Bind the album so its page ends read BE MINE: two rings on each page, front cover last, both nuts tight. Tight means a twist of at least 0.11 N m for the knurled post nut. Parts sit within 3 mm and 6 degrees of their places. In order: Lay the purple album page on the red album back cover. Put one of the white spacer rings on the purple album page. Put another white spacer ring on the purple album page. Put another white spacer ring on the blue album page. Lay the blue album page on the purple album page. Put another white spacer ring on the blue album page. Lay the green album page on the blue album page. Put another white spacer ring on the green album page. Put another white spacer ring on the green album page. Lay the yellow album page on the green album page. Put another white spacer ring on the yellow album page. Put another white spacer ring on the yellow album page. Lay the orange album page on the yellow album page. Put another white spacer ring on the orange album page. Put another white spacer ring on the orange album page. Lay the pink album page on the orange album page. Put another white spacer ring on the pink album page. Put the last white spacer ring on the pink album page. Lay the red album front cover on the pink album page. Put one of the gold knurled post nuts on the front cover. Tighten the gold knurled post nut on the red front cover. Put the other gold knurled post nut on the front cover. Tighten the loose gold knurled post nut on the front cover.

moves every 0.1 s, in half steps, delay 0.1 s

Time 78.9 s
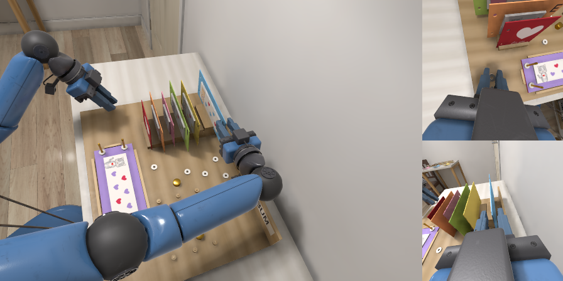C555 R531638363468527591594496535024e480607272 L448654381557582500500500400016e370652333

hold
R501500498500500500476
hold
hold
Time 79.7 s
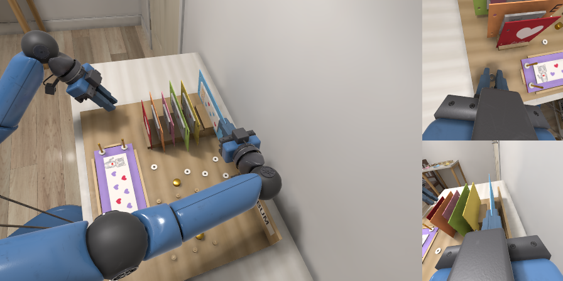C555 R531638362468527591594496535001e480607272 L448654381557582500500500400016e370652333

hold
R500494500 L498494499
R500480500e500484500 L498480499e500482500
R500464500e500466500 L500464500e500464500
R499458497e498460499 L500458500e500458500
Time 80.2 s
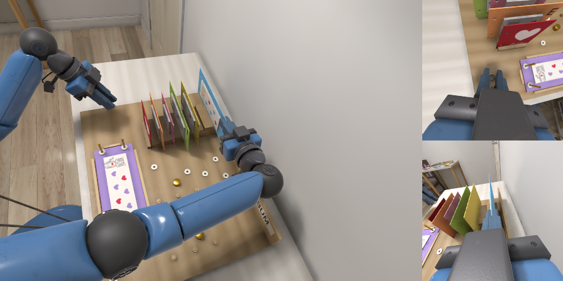C555 R531634363468528591594496535001e480604272 L449650381558582500500500400016e371648333

R499462497e498462499 L498464499e499460497
R500474500e500470500 L498474499e497470497
Re500486500 Le499486497
R500498500
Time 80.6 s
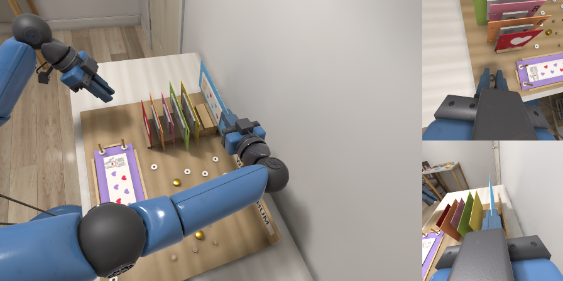C555 R531628362468528591594496535001e480597272 L448644381557582500500500400016e370642333

hold
hold
hold
R498468499
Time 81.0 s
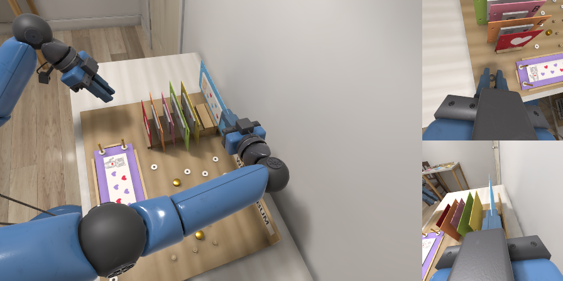C555 R531628362468528591594496535001e480598272 L448644381557582500500500400016e370642333

R496436499
R493416496499500502500
R487414489498500508500
R469444467490502524500
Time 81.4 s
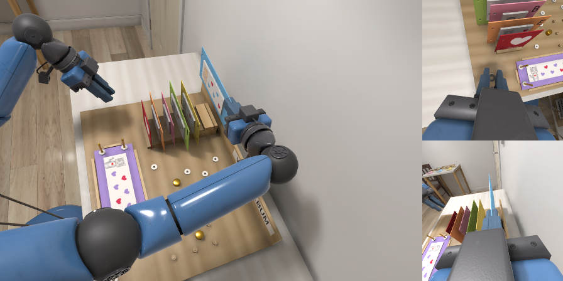C555 R529612361467528590594498534001e478602271 L448644381557582500500500400016e370642333

R451482444481504540500
R445502436478506548500
R444510433478506550500
R444514433478504550500
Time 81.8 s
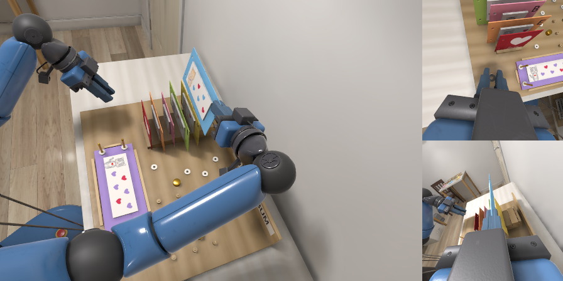C555 R518610348462531587590535527001e471614264 L448644381557582500500500400016e370642333

R443514435478504550500
R443512435478504550500
R443512435478504550500
R444514433477504551500
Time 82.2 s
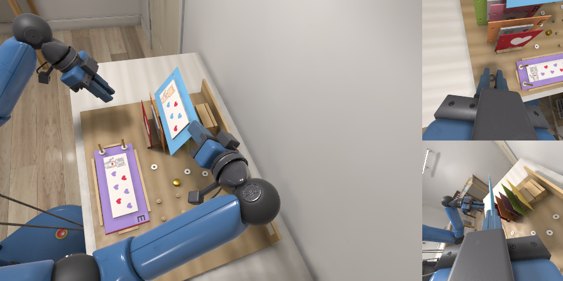C555 R506613333454530584571569514001e463623256 L448644381557582500500500400016e370642333

R443518435477504551500
R441526437478504550500
R439536440478504550500
R440554445478504548500
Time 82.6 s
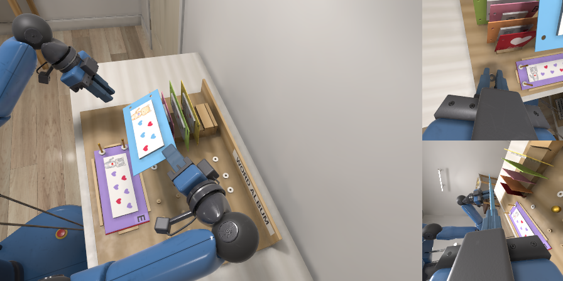C555 R493619319447526581540591497001e452631249 L448644381557582500500500400016e370642333

R439570453480504544500
R443580461483504539500
R449582471486502531500
R464572480489500520500
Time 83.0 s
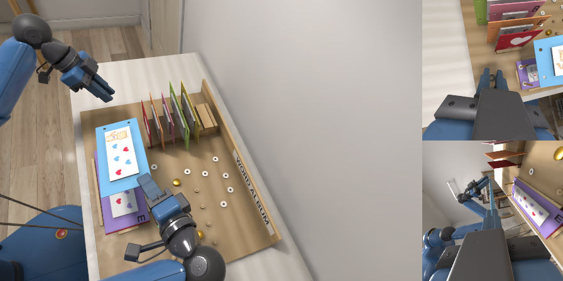C555 R480636311442521579512598483001e438638243 L448644381557582500500500400016e370642333

R482556490494500511500
R495530496
R498510499
R500500500
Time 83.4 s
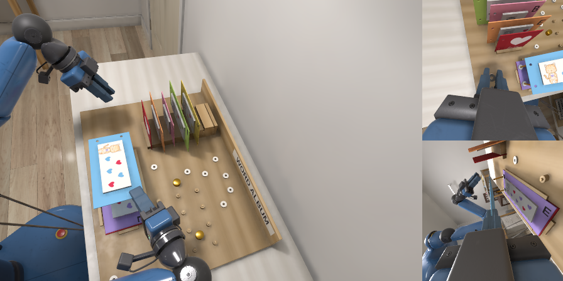C555 R478644309442520579507598481001e435639242 L448644381557582500500500400016e370642333

hold
hold
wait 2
R500504500
R502508501499500502500
